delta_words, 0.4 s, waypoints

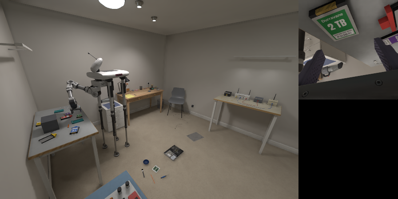R -998 697 1429, -23 80 55, -92 -1 -39, 86. Base. Camera 784, 1 33 94, 100 -2 0

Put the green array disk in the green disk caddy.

R right 20 down 25 away 4 tipnear 1 ccw 9 tipright 1 B500500500
